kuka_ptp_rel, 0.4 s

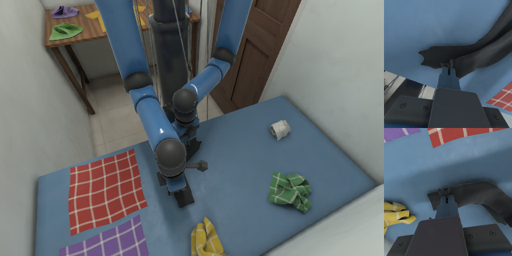R joints -4 12 89 0 -101 95, 506 -187 815, 0 0 -100, -100 2 0, 3. L joints -49 8 94 0 -102 68, 343 -91 815, -1 0 -100, 32 -95 0, 3. Torso joints 699. Base. Camera 736 -228 1444, -56 23 -79, 36 93 2

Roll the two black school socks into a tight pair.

R: PTP_REL {A1 -1.45, A2 1.07, A3 -6.18, A4 0.00, A5 5.10, A6 1.45}
R: GRIP(0.0)
L: PTP_REL {A1 1.53, A2 -0.62, A3 -3.91, A4 -0.34, A5 4.38, A6 5.19}
L: GRIP(0.0)
